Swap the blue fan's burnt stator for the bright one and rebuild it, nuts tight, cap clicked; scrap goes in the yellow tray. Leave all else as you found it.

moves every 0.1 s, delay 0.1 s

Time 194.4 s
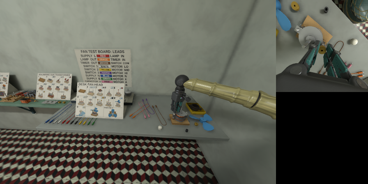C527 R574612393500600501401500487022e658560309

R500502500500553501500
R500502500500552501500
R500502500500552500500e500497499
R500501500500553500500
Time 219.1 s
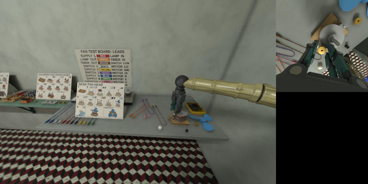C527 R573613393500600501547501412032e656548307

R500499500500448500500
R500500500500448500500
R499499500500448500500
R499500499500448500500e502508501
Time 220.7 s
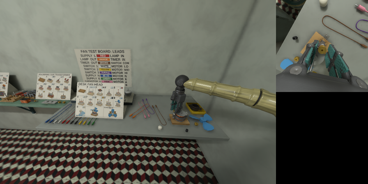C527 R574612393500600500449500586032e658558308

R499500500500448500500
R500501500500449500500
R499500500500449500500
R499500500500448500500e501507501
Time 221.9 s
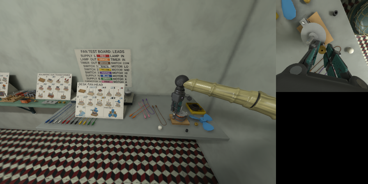C527 R574613393500600500419500442022e658562309

hold
hold
R500500500500521500500e501501499
R500500500500542500500
R500500500500550500500
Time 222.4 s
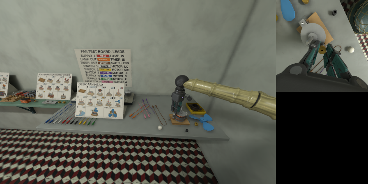C527 R574612393500600500408500460022e658561309

R500500500500551500500e500499500
R500500500500551500500
R500500500500551500500
R500500500500551500500
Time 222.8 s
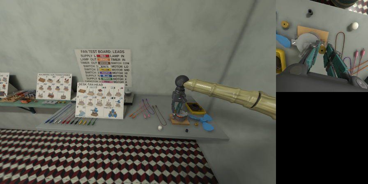C527 R574613393499600500406499534022e658560308

R500500500500551500500
R500500500500551500500e499497500
R500500500500551500500
R500500500500551500500
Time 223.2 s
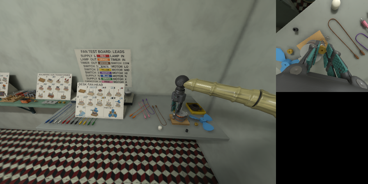C527 R574613393499600501447499585022e658558308

R500500500500551500500e499496500
R500500500500551500500
R500500500499551500500
R500500499499551500500
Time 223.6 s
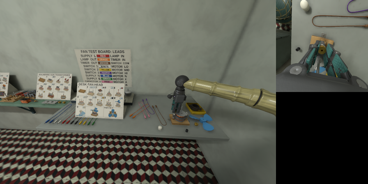C527 R574613393500600501529499596022e658556308

R500500499500551500500e499498500
R500500499500551500500
R500499500500551500500
R500499500500551500500
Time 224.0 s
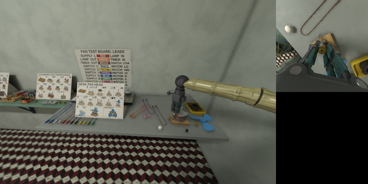C527 R574613393500600501582500558022e658555307

R500500500500551500500
R500500499500551500500e499497500
R500500499500551500500
R500500499500551500500
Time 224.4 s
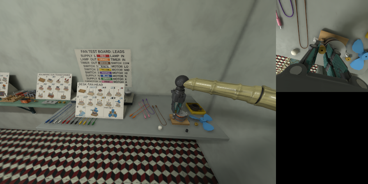C527 R574613393500600501597500477022e657551307

R499500500500551500500
R499500500499541500500
R500500500500492500500
hold
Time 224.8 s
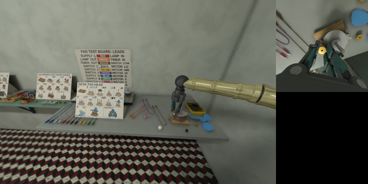C527 R573613393500600501568501426022e656549307

hold
hold
hold
R500500500500499500510
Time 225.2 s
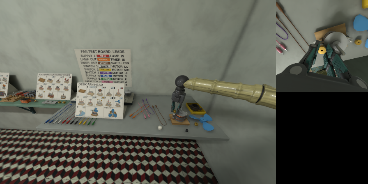C527 R574613393499600501581501441022e657549307

hold
hold
R499499500
R499498500
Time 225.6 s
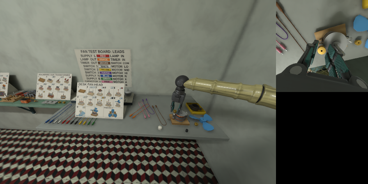C527 R574613393499600501581501441032e657549307

R499491500
R499483499500498499500
R499472499500492499500e499494499
R500465499500483500500
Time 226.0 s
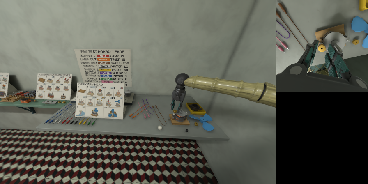C527 R573608393500600501582500443032e656548306

R503466499500472500500
R508472496500464500500
R522482492500461499500
R536492487500460499500
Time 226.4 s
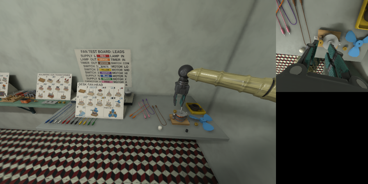C527 R576595392500600501599500484032e657546304

R545503485500460500500e525520471
R547512484499460500500e526525469
R545522484499460499500
R542528486500460499500
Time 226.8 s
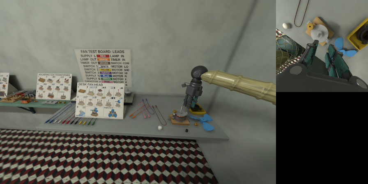C527 R598599385500600501587500549032e669555289

R536535487500460500500
R530540489499460499500
R522543493500460499500
R514540495500461500500
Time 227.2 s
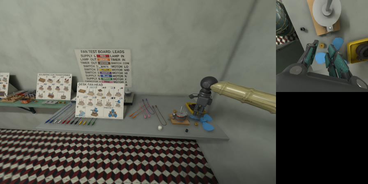C527 R611616380500600501544499590032e675564279

R508534497500468500500
R503525499500477499500
R500516500500488499500
R499508500e501506500
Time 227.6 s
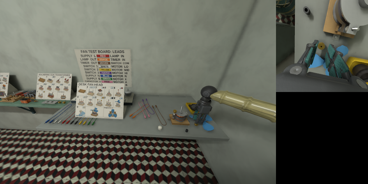C527 R613627380500600501510499599032e677568278

R500503499
hold
hold
hold
hold
